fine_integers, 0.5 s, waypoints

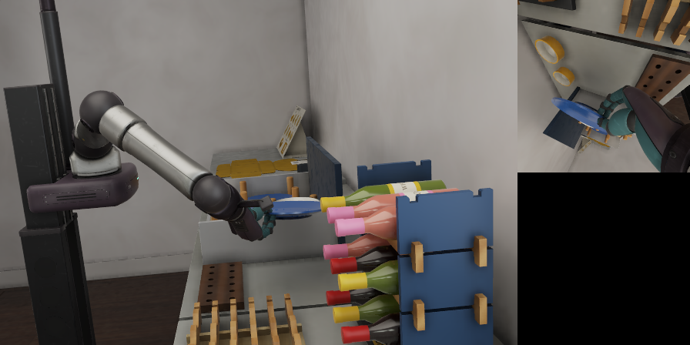R 538 -327 209, 49 87 7, 3 6 -100, 2, tips 14 42 124, 23 59 124, 6 60 124, -10 43 56, -22 42 51. Base. Camera 494 -1586 556, 2 98 -19, 100 -4 -8
53809,-32684,20893,-14671,3869,-4102,219,1410,4233,12368,2262,5864,12357,624,6040,12351,-1044,4281,5550,-2203,4223,5081,0,0,0

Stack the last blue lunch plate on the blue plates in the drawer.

53828,-32618,20991,-14543,3831,-4123,0,1556,6699,11180,2175,5174,12134,587,5143,12075,-1067,4309,5517,-2137,4142,5150,119,5803,-2
